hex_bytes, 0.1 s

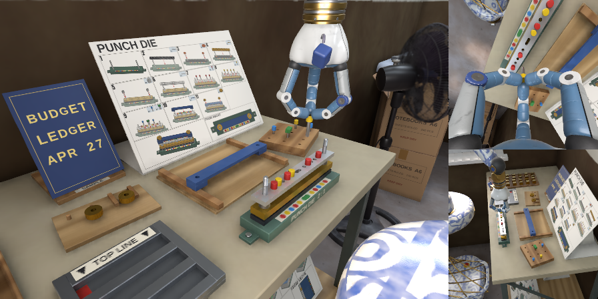R 145 170 465, 0 100 1, -71 -1 70, 5, tips 0 -11 132, 10 6 132, -8 5 132. Base. Camera 1126, -1 44 90, 100 2 0

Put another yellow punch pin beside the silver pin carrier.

82C7E6881800800800FFF800800800800800800800800800800800800
